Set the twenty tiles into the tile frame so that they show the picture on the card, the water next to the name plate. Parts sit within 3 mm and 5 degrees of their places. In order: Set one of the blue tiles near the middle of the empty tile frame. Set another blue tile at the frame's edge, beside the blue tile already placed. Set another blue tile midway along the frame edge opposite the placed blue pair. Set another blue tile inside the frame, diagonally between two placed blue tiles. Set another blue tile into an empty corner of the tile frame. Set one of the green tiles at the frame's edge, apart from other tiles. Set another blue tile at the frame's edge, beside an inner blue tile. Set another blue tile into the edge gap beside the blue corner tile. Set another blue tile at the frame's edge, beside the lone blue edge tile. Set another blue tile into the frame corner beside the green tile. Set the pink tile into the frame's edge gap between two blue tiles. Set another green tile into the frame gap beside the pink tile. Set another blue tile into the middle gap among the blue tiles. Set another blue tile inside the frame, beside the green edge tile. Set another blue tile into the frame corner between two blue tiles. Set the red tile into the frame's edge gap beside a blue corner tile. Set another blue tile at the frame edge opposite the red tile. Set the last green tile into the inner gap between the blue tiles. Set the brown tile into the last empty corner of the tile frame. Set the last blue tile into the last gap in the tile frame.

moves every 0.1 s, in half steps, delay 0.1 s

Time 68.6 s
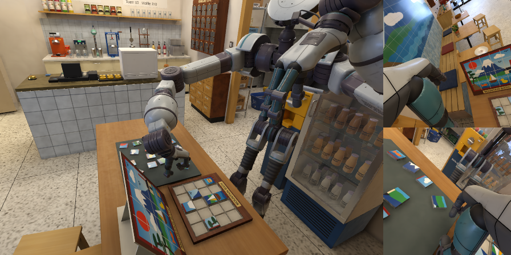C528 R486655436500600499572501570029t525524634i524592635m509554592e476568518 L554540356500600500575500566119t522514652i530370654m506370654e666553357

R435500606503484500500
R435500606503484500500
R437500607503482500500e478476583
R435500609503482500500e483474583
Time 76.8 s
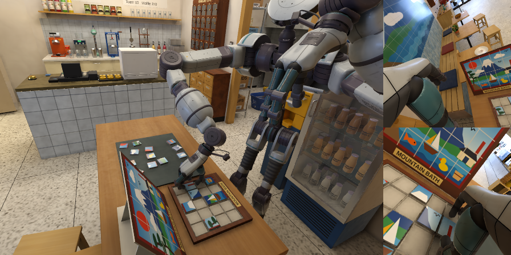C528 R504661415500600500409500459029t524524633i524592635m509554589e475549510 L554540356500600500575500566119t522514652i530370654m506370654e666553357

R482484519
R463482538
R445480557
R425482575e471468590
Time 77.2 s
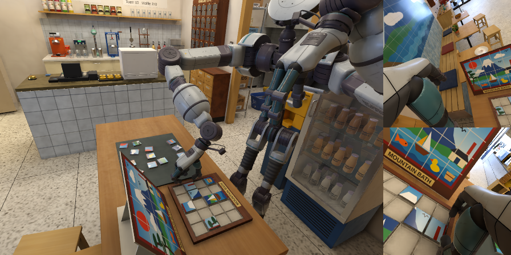C528 R497656423500600500409500460029t524524633i524592635m509554592e471545520 L555540356500600500575500566119t522514652i530370654m506370654e666553357

R416490588e472470605
R409494595500498500500e477476616
R407496593e483480621
R407500593
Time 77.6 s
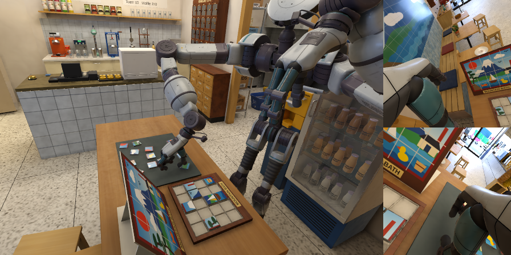C528 R478655442500600500409500459029t524524633i524592635m509554592e466539544 L554540356500600500575500566119t522514652i530370654m506370654e666554357

R410502593e498510631
R412504590e504516626
R417510586e510510607
R434514569e513520590
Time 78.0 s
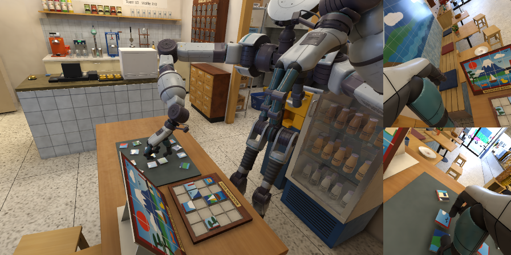C528 R459656462500600500409500458029t524524633i524592635m509554592e467541570 L554540356500600500575500566119t522514652i530370654m506370654e666553357

R449516552500500500500e513524568
R469516534
R481506516
hold
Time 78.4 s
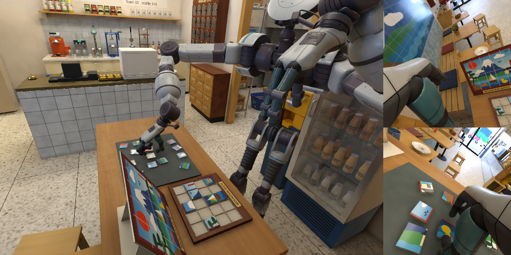C528 R451659470500600500409500458029t524524633i524592635m509554592e469544580 L554540356500600500575500566119t522514652i530370654m506370654e666553357

hold
R500500500
hold
R500502500
R498510499
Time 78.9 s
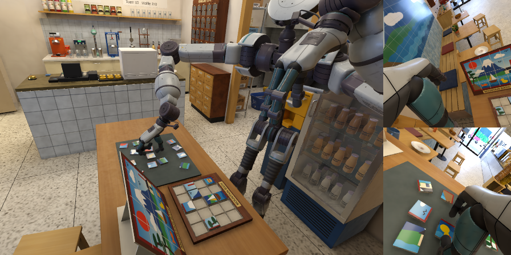C528 R451659470500600500409500458029t524524633i524592635m509554592e469544580 L554540356500600499575500566119t522514652i530370654m506370654e666553357

R498518499
R500518500500498500500
R500512500t500501500i500499500
R500508500t500504500i501495500
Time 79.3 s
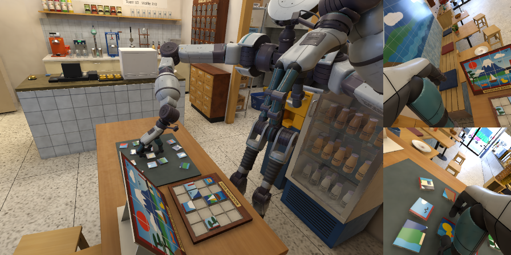C528 R451662470500600500409500458028t524524633i525592635m509554592e469546579 L554540356500600499575500566119t522514652i530370654m506370654e666553357

R500508500t500504500
Rt500505500i501495500
R500502500t500499500i500495500
Ri499500500
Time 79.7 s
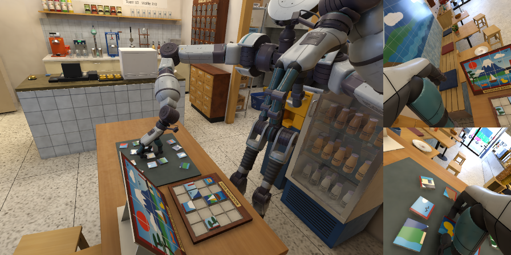C528 R451663470500600500409500458023t524527634i525587635m509554592e469547578 L554540356500600499575500566119t522514652i530370654m506370654e666553357

Rt500504499i500496499m500500499
Rt500509497i501493497m500499496
Rt501514497i502488496
R500498500t501513496m500500496
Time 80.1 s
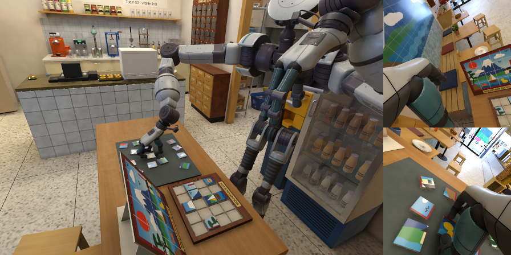C528 R451663470500600500409500458022t524528634i525587635m509554589e469547578 L554540356500600500575500566119t522514652i530370654m506370654e666553357

R500490500t501513496i502487495m500500496
R501480498500502500500m500500496
R506480495500508500500m500500496
R514484490500514500500
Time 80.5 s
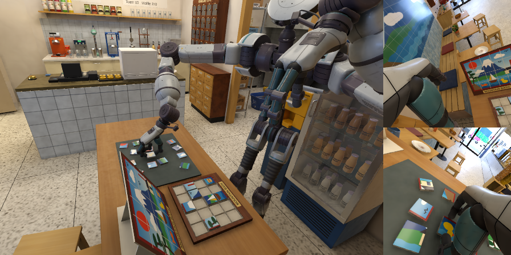C528 R451660470500600500408500460022t525528634i525586635m509554584e469546579 L554540356500600499575500566119t522514652i530370654m506370654e666553357

R524484483500528500500m500500496
R536482474500540500500
R549484466502554501500e490512414
R558488460502564501500m500501498e490518393
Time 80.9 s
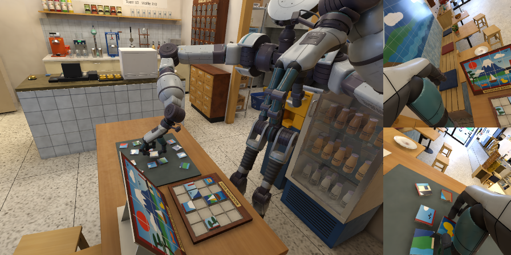C528 R459657465501600499401500487022t525528634i525586635m509554581e467548568 L554540356500600499575500566119t522514652i530370654m506370654e666553357

R563490456502568501500e494526383
R563496456504568501500
R563498456504568501500
R561496455502568501500
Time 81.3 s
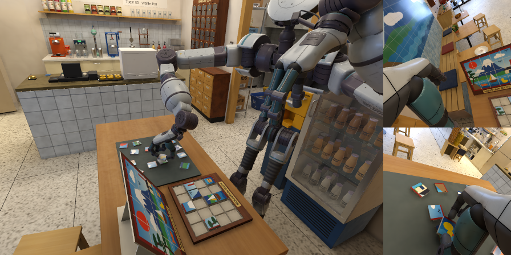C528 R473655455500600499410501543023t525528634i525586635m509555579e467555545 L554540356500600499575500566119t522514652i530370654m506370654e665553357

R562500458503568500500e520526392
R562500458503568500500e520496385
R561496455503568500500e524472382
R562498458503568500500e528464388
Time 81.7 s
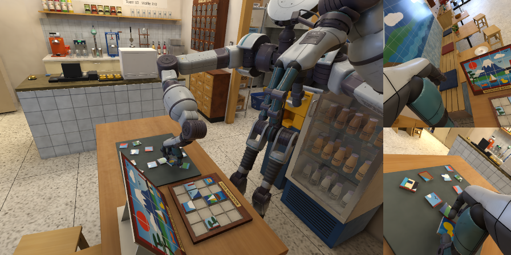C528 R485655447500600499437501577023t525528634i525586635m509555579e472556523 L554540356500600499575500566119t522514652i530370654m506370654e665553357

R560496457503568500500e529470400
R560500459503568500500e530480413
R560500459501568498500e527502434
R560496457500570500500e524520456
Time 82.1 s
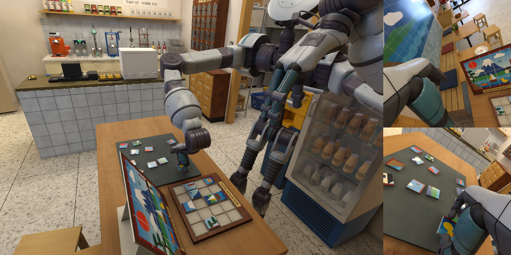C528 R498655438499600500482500598023t525528634i525586635m509555579e478552505 L555540356500600499575500566119t522514652i530370654m506370654e665553357

R562498458501570498500e520534468
R562502458500568497500e517536476
R560502457498568499500
R562502458498568499500
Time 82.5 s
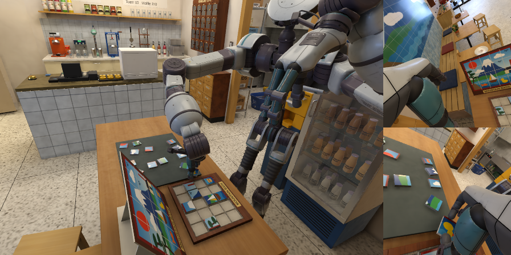C528 R512655428499600500539501592023t525528634i525586635m509555579e482558499 L554540356500600499575500566119t522514652i530370654m506370654e666553357

R562504461500568497500
R560506459500568497500
R558510460498566499500
R555514463498562499500e504540515
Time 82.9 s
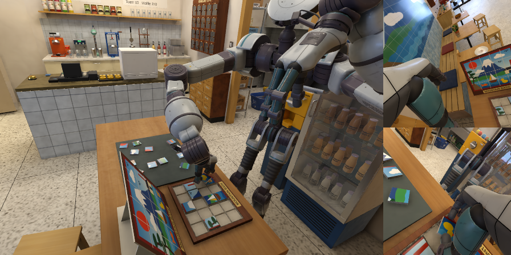C528 R524656421499600501574500568023t525528634i525586635m509555579e484565498 L554540356500600499575500566119t522514652i530370654m506370654e666553357

R546512469497554498500
R535512475497542498500
R522508483498526499500
R513506492498514499500
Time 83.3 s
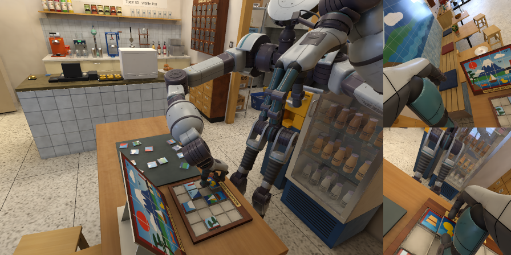C528 R531659416499600501591500542023t525528634i525586635m509555579e484570500 L554540356500600499575500566119t522514652i530370654m506370654e666553357

R505502496
R501502498498502499500
hold
hold
R500506500
